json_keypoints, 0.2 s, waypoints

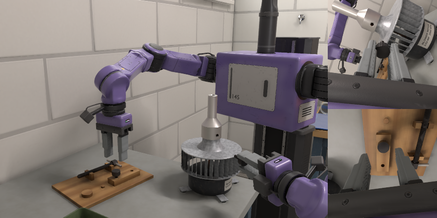R 628 -94 101, -1 0 -100, 32 -95 0, 44. L 459 227 139, -25 -97 0, -21 5 -98, 23. Camera 1036 624 440, -61 -75 -24, -77 63 0
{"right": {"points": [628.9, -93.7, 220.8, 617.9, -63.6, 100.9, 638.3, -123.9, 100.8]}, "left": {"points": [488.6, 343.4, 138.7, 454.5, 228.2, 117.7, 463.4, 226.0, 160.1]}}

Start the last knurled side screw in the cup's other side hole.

{"right": {"points": [628.7, -93.7, 210.2, 618.6, -63.8, 90.1, 638.1, -124.4, 90.3]}, "left": {"points": [488.2, 343.5, 138.8, 456.5, 227.8, 129.3, 460.6, 226.8, 149.0]}}
